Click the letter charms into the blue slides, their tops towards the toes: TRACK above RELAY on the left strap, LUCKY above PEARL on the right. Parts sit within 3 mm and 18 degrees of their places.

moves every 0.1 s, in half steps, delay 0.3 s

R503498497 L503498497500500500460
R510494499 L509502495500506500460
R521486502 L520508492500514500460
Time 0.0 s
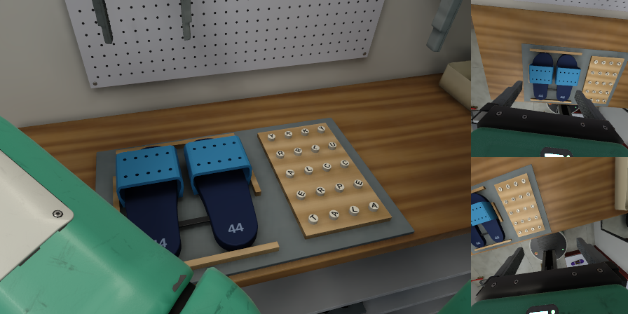C543 R583556369501600500599499516110e675514353 L466565387500600500599500516110e431524301

R538476503 L536516486500524500460
R556466505 L552524482500532500464
R566460507 L565532479500536500500
R568458509e544500474 L575538475500536500500
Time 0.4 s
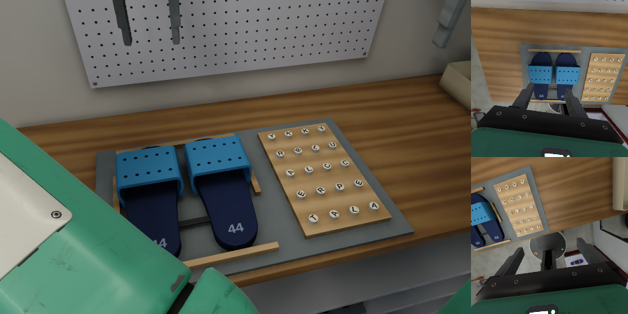C543 R586554369501600500599499516110e676514352 L468567386500600500600500509054e431524301

R558464507e535498476 L578542472500536500500e509506519
R542472505 L579542471500538500500e512504522
R525482501 L580542472500538500500e514508528
R511492500 L579544474500536500500e517510530
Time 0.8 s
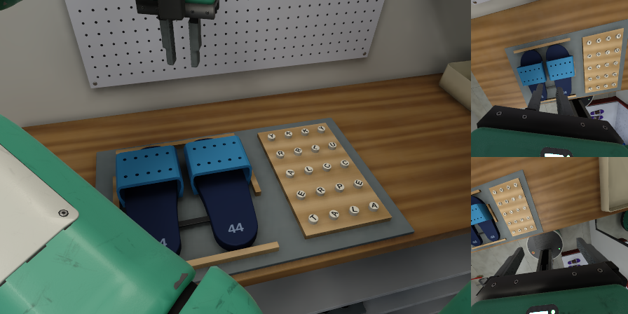C543 R600545371500600500599500516110e687514346 L483575381500600500598500480028e432526304

L576544474500536500500e518512532
L576542474499536499500e521512535
L578544472499536499500e524512538
L578544472501536499500e528512539
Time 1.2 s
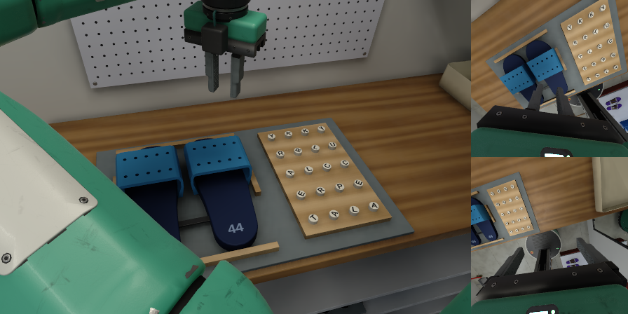C543 R604543372500600500599499516110e689514344 L500585376499600500589500454028e435528309

L578544472500536500500e531514542
L578544472500536500500e536516545
L578544475500536500500e540514547
L576546474500538500500
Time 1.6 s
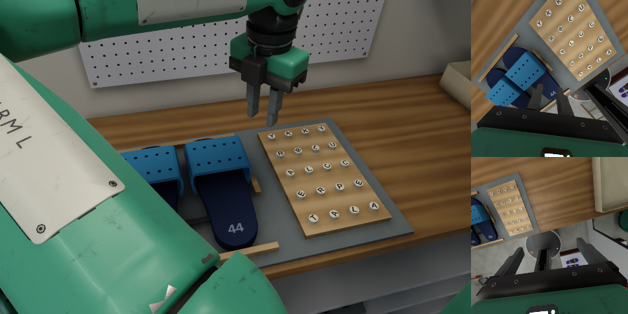C543 R603543372501600500599499516110e689514344 L516594370500600500574500433028e441530317

L572544475499538499500
L568544476500536497500
L557538480501536499500
L543530482500536500500
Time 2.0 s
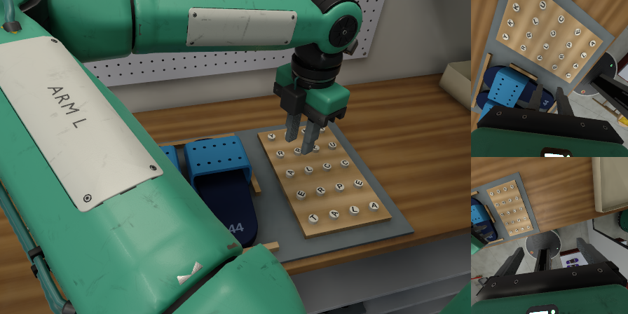C543 R604543372501600500599499516110e689514344 L530603366499600500556500417028e447532324

L529522487500530500500e523510519
L516516494500522500500
L507508496500512500500
L502504496500506500500
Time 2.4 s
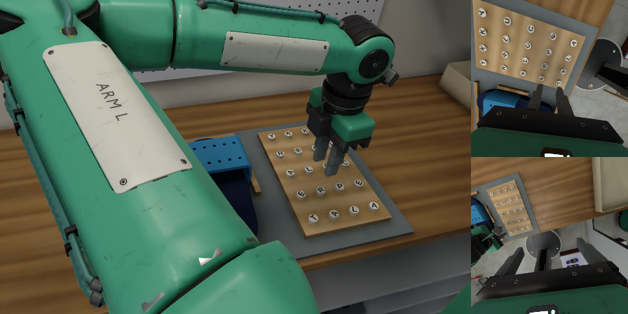C543 R604543372501600500599499516110e689514344 L542611362500600500531500405028e456537333

hold
L499500499
hold
hold
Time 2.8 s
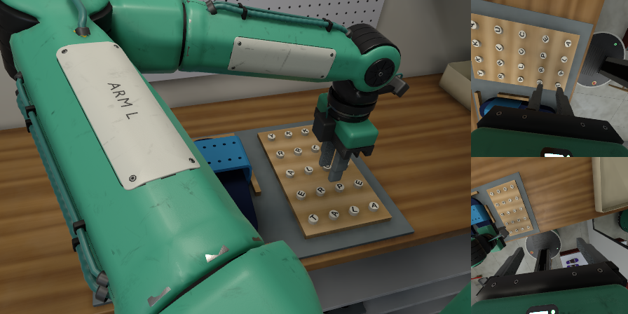C543 R604543372501600500599499516110e689514344 L543612361500600500525500403028e457538334

hold
hold
R499498496
R497496494 L499496496
hold
hold
R500498497
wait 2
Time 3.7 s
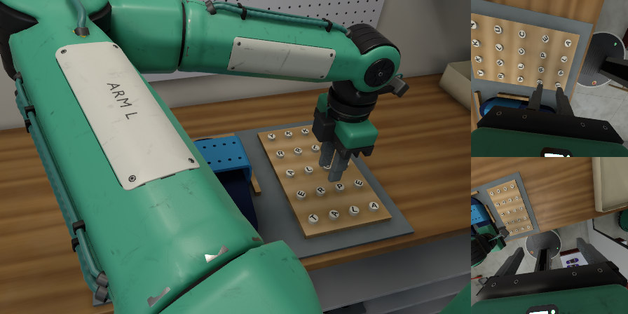C543 R603543372501600500599499516110e689514344 L543612361500600500525500403028e457537334

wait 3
L496510490500494500500
L492524483500486500500
L487540474501478499500
L486550470501472499500
L483558467500470500500
L483562467500470500500e489530497
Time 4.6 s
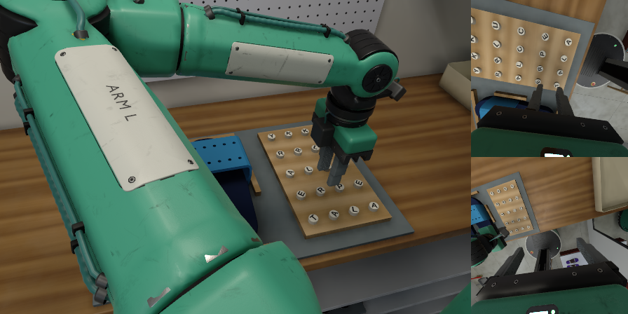C543 R604543372501600500599499516110e689514344 L542615360499600499529500404028e456539333

L487556474500470500500e493526498
L494542484500472500500
L498528491500478500500
L499518496500486500500
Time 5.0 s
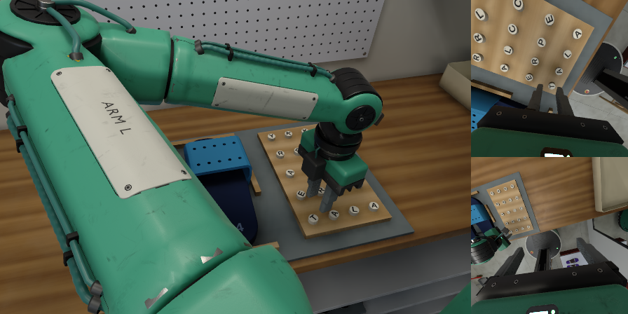C543 R603543372501600500599499516110e689514344 L539627353500600500548500413028e453545332

L500510497500494500500
hold
hold
hold
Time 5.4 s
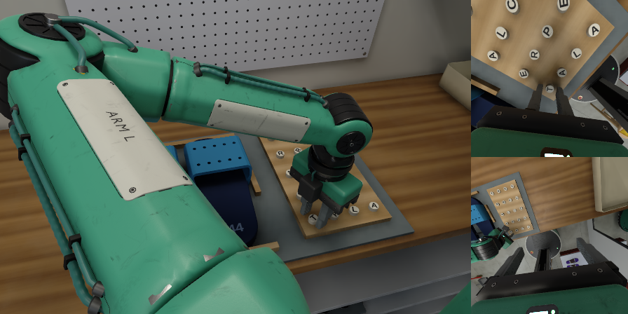C543 R603543372501600500599499516110e689514344 L538634352500600499562500422028e453549332

hold
hold
hold
L499498499500498500472
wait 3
L500494497
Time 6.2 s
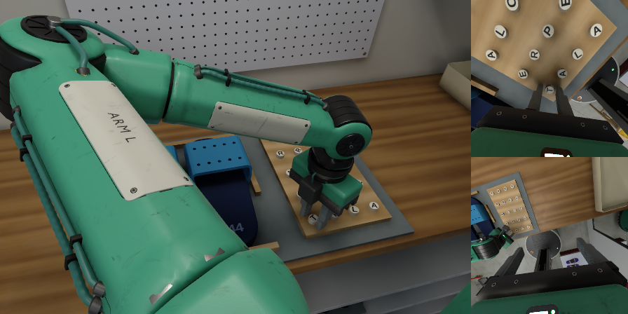C543 R603543372501600500599499516110e689514344 L538634351500600499563500422016e453549332

L500484497
L494468500501502499500
L486454502501506499500
L466446507500508500500
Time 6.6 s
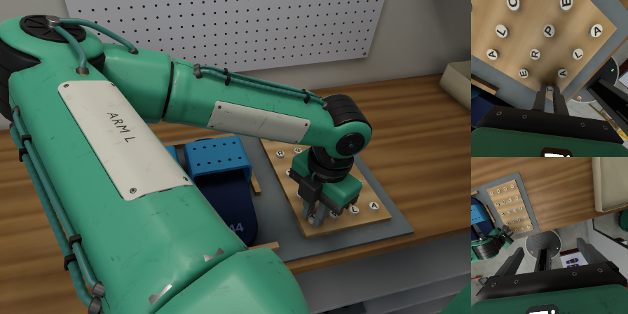C543 R603543372501600500599499516110e689514344 L538634351500600499563500423015e453549332

L439448513499510501500
L418452521500512500500e444474442
L407462523500512500500
L403468524500512500500
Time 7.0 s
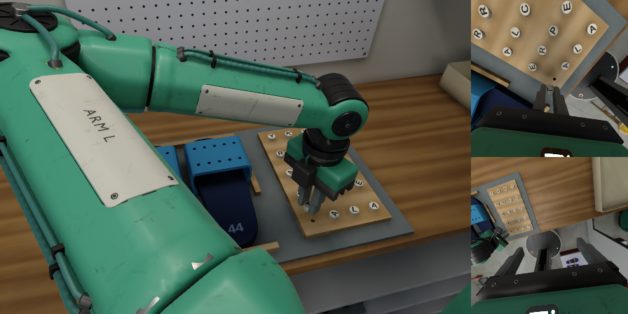C543 R604543372501600500599499516110e689514344 L531623353500600500559500419015e446543326

L404474523500514500500
L401478523501514501500e454500439
L400482524501512501500e459502440
L400484524500512500500e467502446
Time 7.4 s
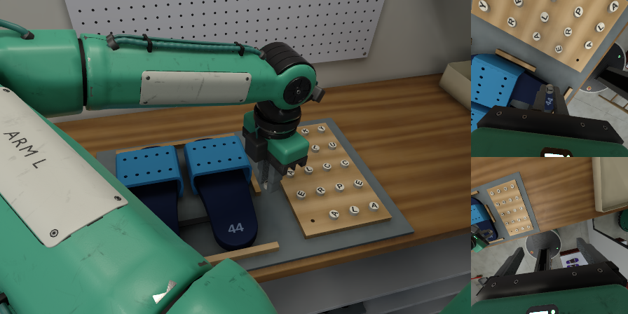C543 R603543372501600500599499516110e689514344 L514617358501600500552499415015e436541315

L400486524500512500500
L401488526501512501500
L400490527501512501500
L398492525500514503500
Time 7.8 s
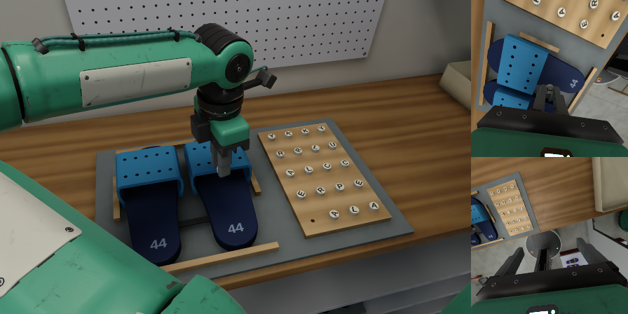C543 R603543372501600500599499516110e689514344 L490613364501600500543499410015e425542299

L400494524500514500500e487504471
L403498524500512500500e490502477
L410500523501512501500e492504483
L424502518501510501500
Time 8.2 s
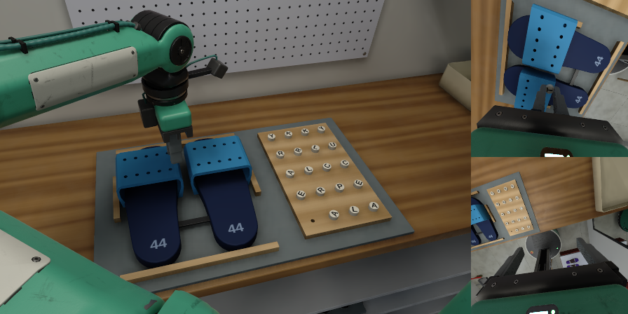C543 R603543372501600500599499516110e689514344 L469612370501600499534499406015e421544291

L440504514501508501500
L458506511501506501500
L474508505
L489506502500502500500
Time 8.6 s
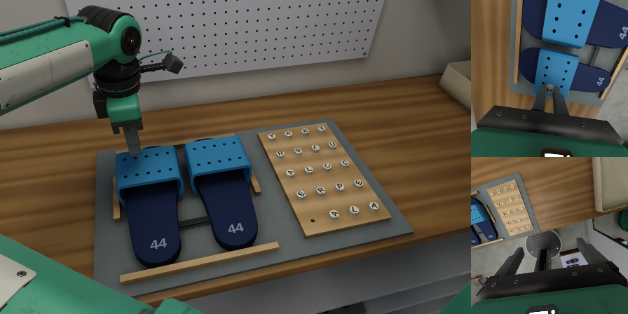C543 R603543372501600500599499516110e689514344 L452613374501600500527500404015e419545288

L497502500
hold
hold
L501498499
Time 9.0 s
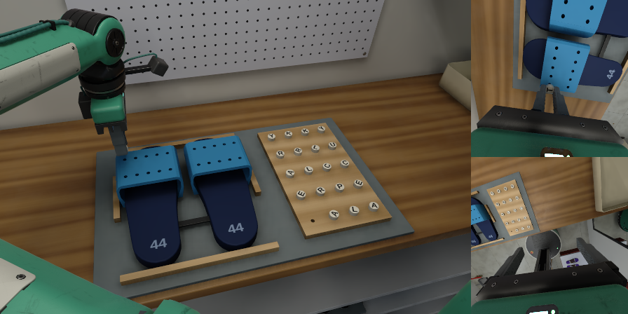C543 R603543372501600500599499516110e689514344 L448615375501600500525500403015e419546288

hold
L504498499
hold
hold
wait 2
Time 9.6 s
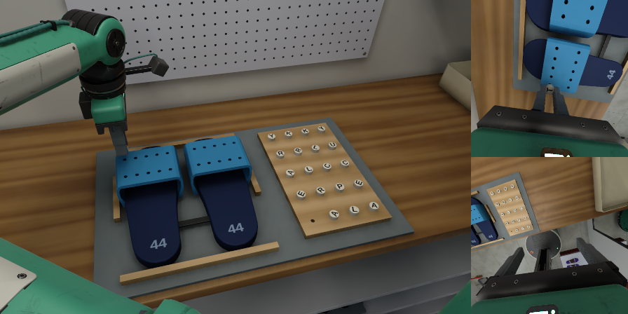C543 R603543372501600500599499516110e689514344 L448615375500600500525500403015e419546288

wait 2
L499504496
L496512496
L497514497
L500512497
L501514499
L501516499
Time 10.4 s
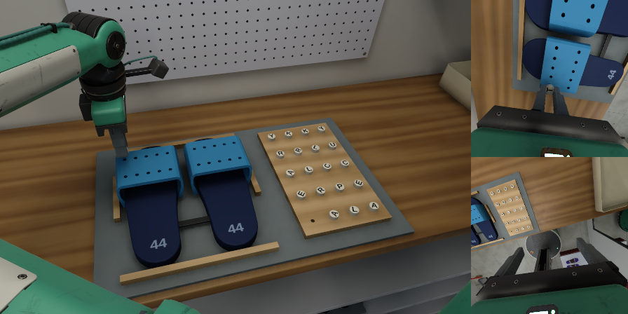C543 R603543372501600500599499516110e689514344 L448616375500600500525500403015e419547288

L501510499
hold
hold
L501512499
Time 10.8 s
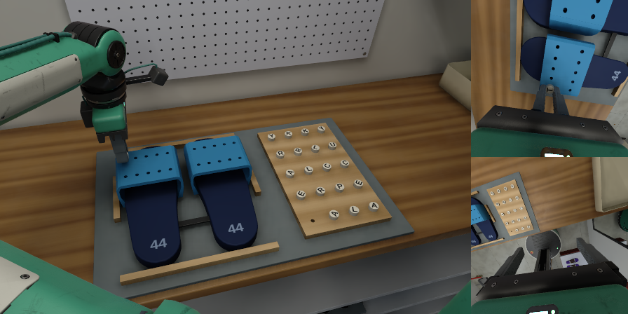C543 R603543372501600500599499516110e689514344 L448619375501600500525500403015e419548288

L501524499
L501526499
L501522499
L501508499e503496506
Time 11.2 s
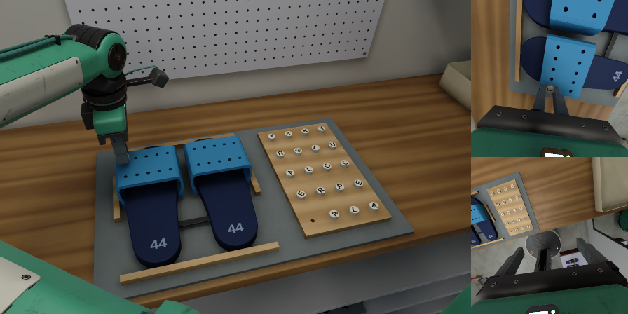C543 R603543371501600500599499516110e689514345 L448620375500600500525500403015e419548288

L501494499
L501492499
hold
hold
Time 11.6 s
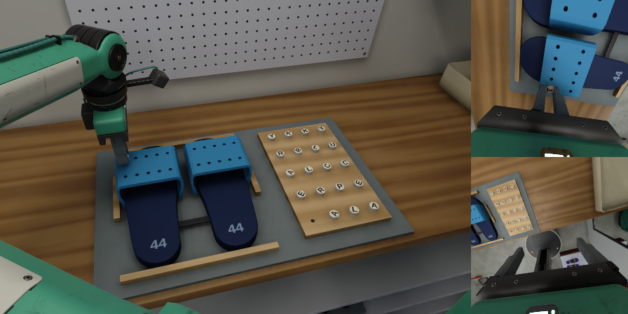C543 R603543372501600500599499516110e689514345 L448620375500600500525499403015e419548288

L503492497
hold
hold
hold
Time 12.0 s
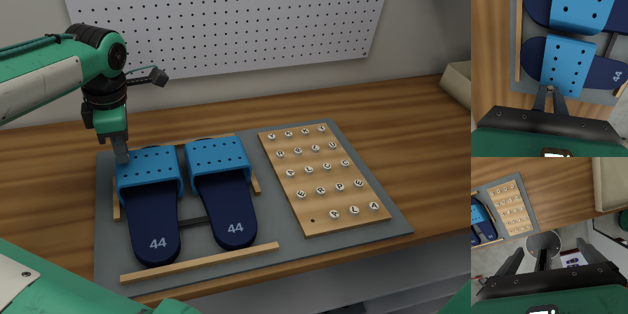C543 R603543372501600500599499516110e689514344 L448620375500600500525500403015e419547288

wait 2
L501498499
L503500497
L504502499
L504500499500502500513
hold
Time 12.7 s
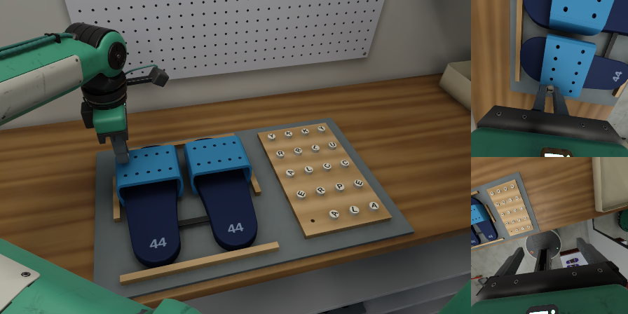C543 R603543372501600500599499516110e689514344 L448620375500600500525500403015e419547288

hold
hold
hold
L500488497
